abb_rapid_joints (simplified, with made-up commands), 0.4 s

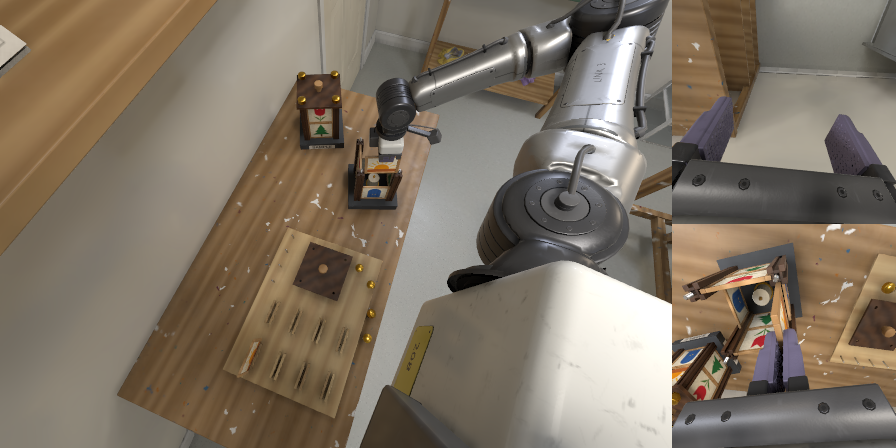R joints 74 98 -104 127 73 -69 6, 265 -487 277, -6 -4 -100, -45 90 -1, 4. L joints 77 101 -104 122 77 -66 24, 279 518 287, 0 0 -100, 0 100 0, 94. Torso joints 619. Base. Head -62 68. Camera 186 -50 862, 17 -33 -93, -89 -46 0
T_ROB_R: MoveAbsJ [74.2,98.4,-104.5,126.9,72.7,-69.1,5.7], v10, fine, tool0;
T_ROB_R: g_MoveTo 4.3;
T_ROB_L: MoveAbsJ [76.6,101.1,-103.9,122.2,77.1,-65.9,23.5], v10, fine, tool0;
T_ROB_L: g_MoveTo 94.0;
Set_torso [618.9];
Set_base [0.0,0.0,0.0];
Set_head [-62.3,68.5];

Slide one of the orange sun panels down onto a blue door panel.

T_ROB_R: MoveAbsJ [73.6,98.2,-105.2,126.5,71.8,-66.5,5.8], v20, fine, tool0;
T_ROB_R: g_MoveTo 0.3;
Set_base [0.0,-0.1,0.0];
